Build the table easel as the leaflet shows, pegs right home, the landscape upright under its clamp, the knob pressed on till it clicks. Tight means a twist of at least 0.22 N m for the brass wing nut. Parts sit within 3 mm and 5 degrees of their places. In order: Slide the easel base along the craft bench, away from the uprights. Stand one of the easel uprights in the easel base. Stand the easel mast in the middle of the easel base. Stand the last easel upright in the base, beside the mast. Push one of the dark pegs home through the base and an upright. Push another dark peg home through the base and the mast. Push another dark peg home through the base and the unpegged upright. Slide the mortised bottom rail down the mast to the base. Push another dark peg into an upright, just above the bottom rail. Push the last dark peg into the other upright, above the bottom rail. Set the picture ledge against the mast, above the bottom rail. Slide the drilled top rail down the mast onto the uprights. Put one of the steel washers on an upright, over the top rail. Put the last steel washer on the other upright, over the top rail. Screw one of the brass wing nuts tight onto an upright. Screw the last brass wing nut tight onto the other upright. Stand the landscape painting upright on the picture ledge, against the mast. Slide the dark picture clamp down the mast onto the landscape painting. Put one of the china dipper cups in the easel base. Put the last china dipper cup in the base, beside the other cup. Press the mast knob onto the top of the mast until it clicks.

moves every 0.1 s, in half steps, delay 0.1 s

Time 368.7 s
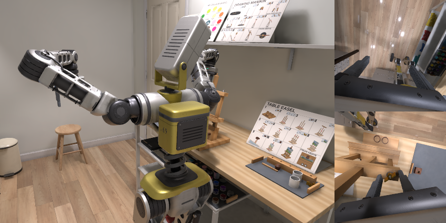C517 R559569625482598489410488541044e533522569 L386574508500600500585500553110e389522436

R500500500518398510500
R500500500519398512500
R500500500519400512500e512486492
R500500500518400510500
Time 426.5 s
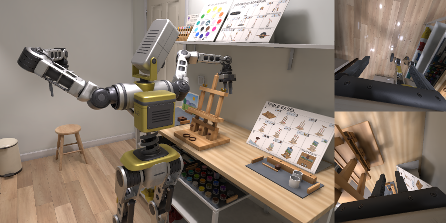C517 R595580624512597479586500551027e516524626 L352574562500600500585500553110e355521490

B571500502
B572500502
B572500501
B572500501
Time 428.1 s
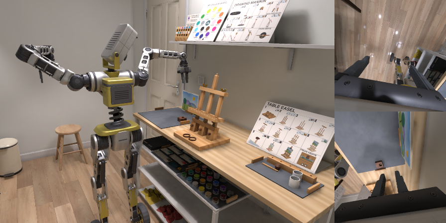C517 R532581721513597479585500553027e454524721 L290574654500600500584500555110e296521582

B531500501
B525500500
B519500500
B514500500
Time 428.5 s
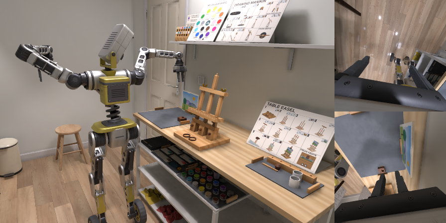C517 R526581731513597479585500553027e448524731 L284574664500600500584500555110e289521591

B508500500
hold
hold
hold
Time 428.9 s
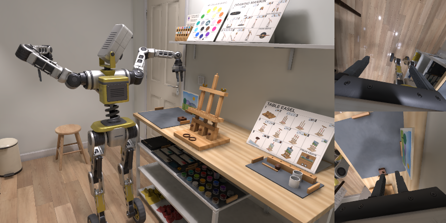C517 R525580732513597479585500553027e447524732 L283574665500600500584500555110e288521593

hold
hold
R522516515
R545532531499500499500
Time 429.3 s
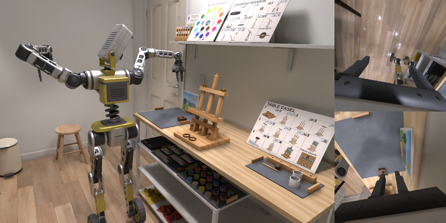C517 R527582733513597479585500553027e449525733 L283574665500600500584500555110e288521593

R561544543499502499500
R562548550e572542505
R557552548500504500500e571542498
R547552541e559544498
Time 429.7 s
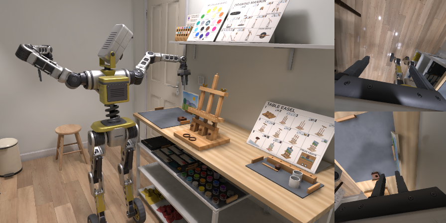C517 R540592743513597477586501551027e464535734 L283574665500600500584500555110e288521593

R531548526e538536500
R516538515501500499500e517522499
R504522507
hold
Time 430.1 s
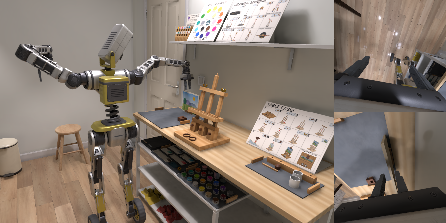C517 R544600747513597477586500551027e470540734 L283574665500600500584500555110e288522593

hold
hold
R503518497
R504536496
R504542496
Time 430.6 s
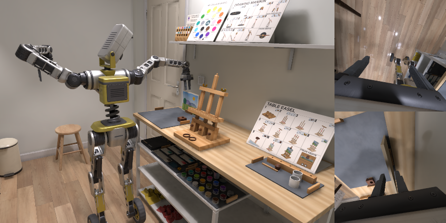C517 R544603747513597478586500551027e470542735 L283574665500600500584500555110e288521593

R501536499
R499526499
R499516499
R499508501
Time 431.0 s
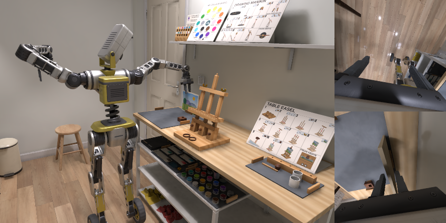C517 R544610746513597478586500551027e470545735 L283574665500600500584500555110e288521593

hold
hold
R500500500500502500473
hold
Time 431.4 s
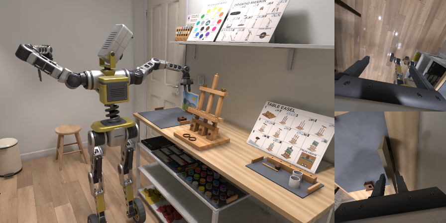C517 R544611746513597478586500551027e470545735 L283574665500600500584500555110e288521593

hold
hold
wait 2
R500482500e496488496
R499462499e493476493
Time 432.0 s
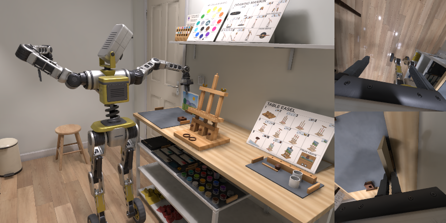C517 R544610746513597478587500550007e470544735 L283574665500600500584500555110e288521593

R488438492e481466496
R474420484499500499500e463456498
R448414471e436446501
R428416457e415442500
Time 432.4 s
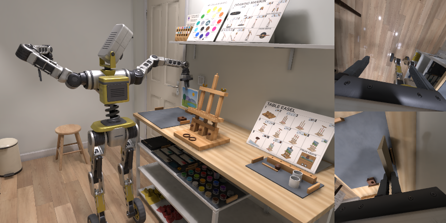C517 R540596744513597478587500550007e462535735 L283574665500600500584500555110e288521593

R416418452e405444493
R413422449e405450487
R412424448496498502500e410456482
R409428445493498504500e413464476
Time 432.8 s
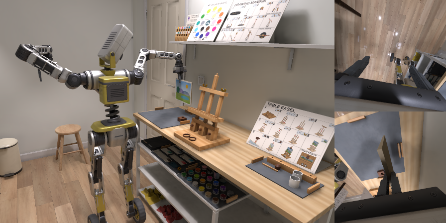C517 R522579733513597478587499550007e441523732 L283574665500600500584500555110e288521593

R406430445493498507500e417470472
R406432445492498509500e420474469
R403434445490496510500e424478464
R404438448489496512500e428482463
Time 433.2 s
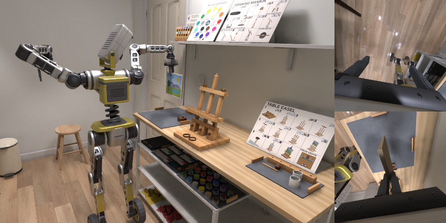C517 R502564721509596474585506552007e424517725 L283574665500600500584500555110e288521593

R414452457491498513500e444488469
R433470470492498514500e463494479
R464486486493500510500e483498489
R490494496
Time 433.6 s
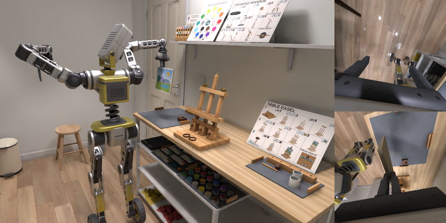C517 R485555713500595469583517553007e415515719 L283574665500600500584500555110e288521593

hold
hold
B499500500
B495500500
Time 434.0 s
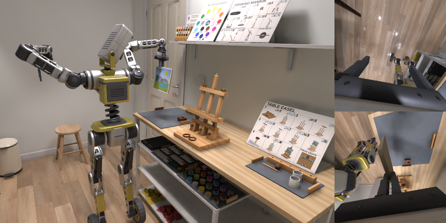C517 R484554713499595468583518552007e415515719 L283574665500600500584500555110e288521593

B488500500
B480500499
B472500499
B464500499
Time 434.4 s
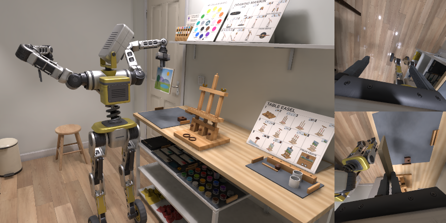C517 R489555706499595468583518552007e419515713 L288574659500600500584500555110e293521587

B456500498
B450500498
B445500498
B440500498
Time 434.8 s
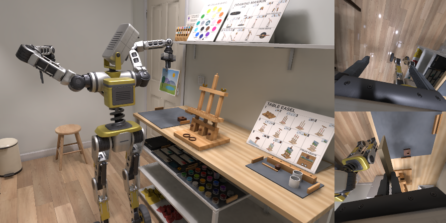C517 R501555688499595468584518552007e432515695 L300574641500600500584500554110e304521569

B436500498
B434500498
B432500498
B431501497
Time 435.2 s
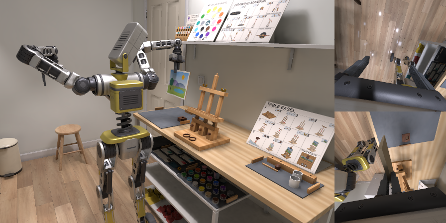C517 R518555662499595468584518551007e448515670 L316574617500600500584500554110e320521545

B431501497
B432500498
B434500498
B437500498
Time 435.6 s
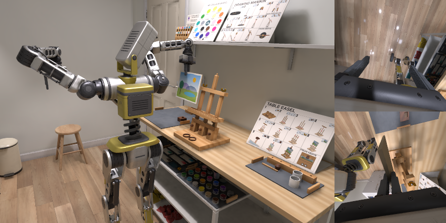C517 R534555636498595468584518550007e465515644 L332574593500600500585500553110e335521521

B441500498
B446500498
B452500498
B459500499
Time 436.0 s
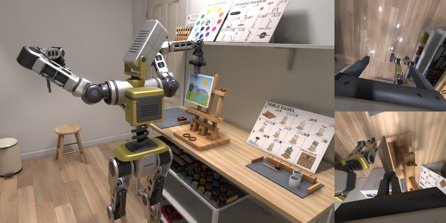C517 R548555615498595468585518550007e478515624 L345574573500600500585500553110e348521501

B466500499
B474500499
B482500499
B490500500
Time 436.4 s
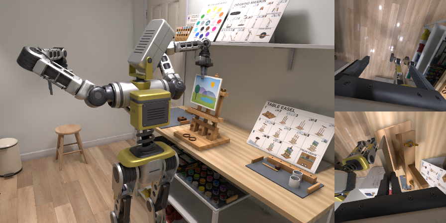C517 R554555604498595468585518550007e485515613 L352574563500600500585500552110e354521491

hold
hold
hold
hold
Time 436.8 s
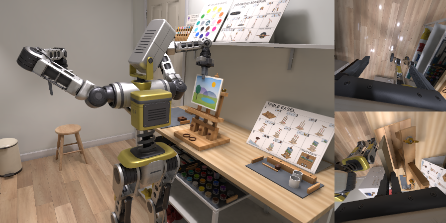C517 R554555604498595468585518550007e485515613 L352574562500600500585500552110e355521490

hold
R503510518497498503500
R505522537496494507500
R515524535
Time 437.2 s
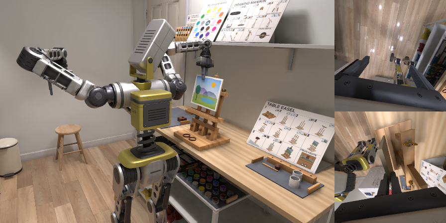C517 R555557608496594466583521551007e487516615 L352574562500600500585500552110e355521490

R518518522
R512508511
hold
R500500500
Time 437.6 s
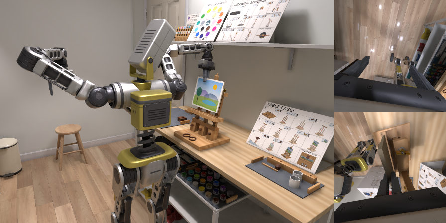C517 R558560611496594466583522552007e490517617 L352574562500600500585500552110e355521490

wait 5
R499498501
hold
hold
R499498499
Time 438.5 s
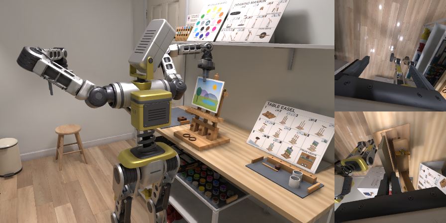C517 R558560611496594466583522552007e489517617 L352574562500600500585500552110e355521490

hold
R501500501
R509506505499498501500
R519512509e519496503
R519520509
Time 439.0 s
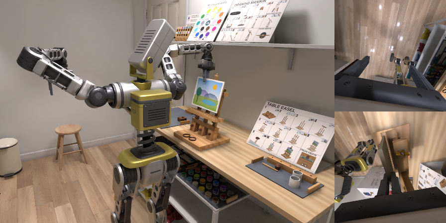C517 R559561612496594466582523552007e491517617 L352574562500600500585500552110e355521490

R513524506
R503524503500500500500
R497522500
R497516497
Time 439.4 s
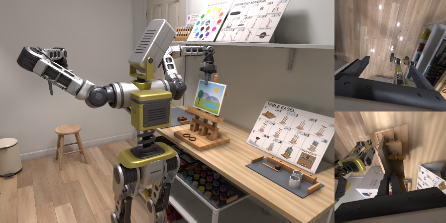C517 R561566613496594466582523552007e492519619 L352574562500600500585500552110e355521490

R499512499
hold
hold
R500502500500500500514
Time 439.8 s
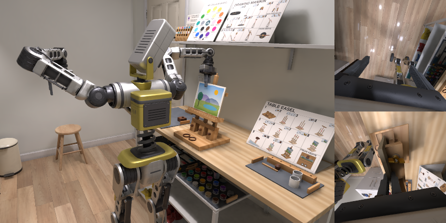C517 R561568613496594466582523552007e492520619 L352574562500600500585500552110e355521490

hold
hold
hold
R500498500
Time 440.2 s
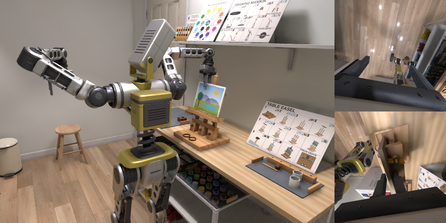C517 R561568613496594466582523553021e492520619 L352574562500600500585500552110e355521490

R501482501
R506464505
R507444514e515478486
R497434527503500503540
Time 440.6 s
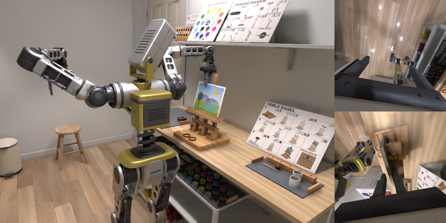C517 R562561614496594466582523552021e494517618 L352574562500600500585500552110e355521490

R467464559516500509540
R439508590528502514530e480498493
R431544602536502516500e470504495
R435566600539502516500e469510499
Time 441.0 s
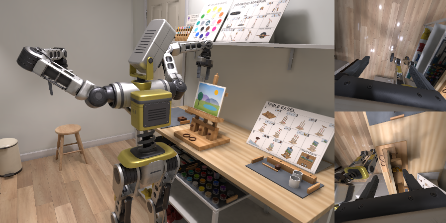C517 R551560631487598484581520556066e491516616 L352574562500600500585500552110e355521490

R443580594539506513500e469518502
R452588591539508510500e471524506
R459594586536508508500e474530512
R463600582533508505500e478534516
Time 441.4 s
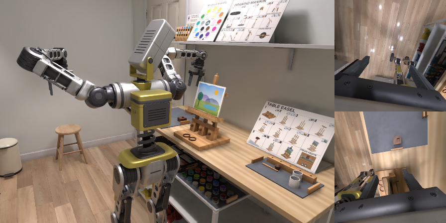C517 R540579651479597512582511557066e485521618 L352574562500600500585500552110e355521490

R469604577529510504500e483538519
R475606571527510503500e487544523
R477610565523510501500e493548526
R480614559517510502500e497554527
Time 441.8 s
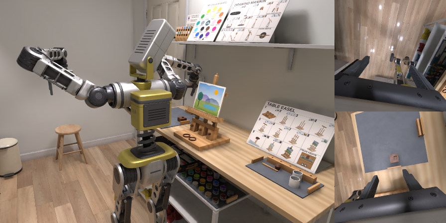C517 R534602667478592532585502552066e482531623 L352574562500600500585500552110e355521490

R482616554510506501500e503562530
R482616548e506568529
R486610541e507566525
R489600533501502499500e511560521
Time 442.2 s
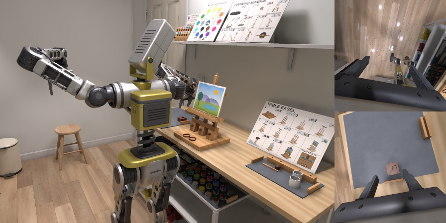C517 R530626678478591536586501551066e483545629 L352574562500600500585500552110e355521490

R494580522
R497558513
R499530504
R500510500
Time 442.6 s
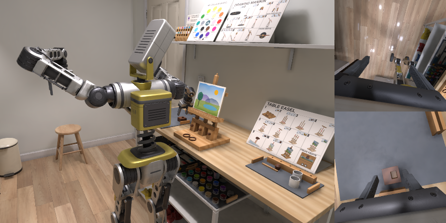C517 R528639682479591536587500550066e485553631 L352574562500600500585500552110e355521490

hold
R500500500
hold
R501504499500502500500
R504508496501504499500
R502518494
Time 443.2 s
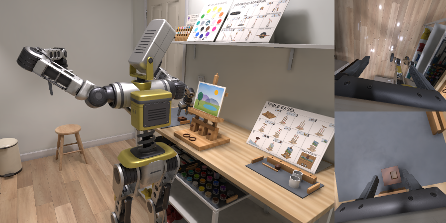C517 R529639681479591537587500549066e485553631 L352574562500600500585500552110e355521490

R500524497
R500530500
R501530501
R500524500
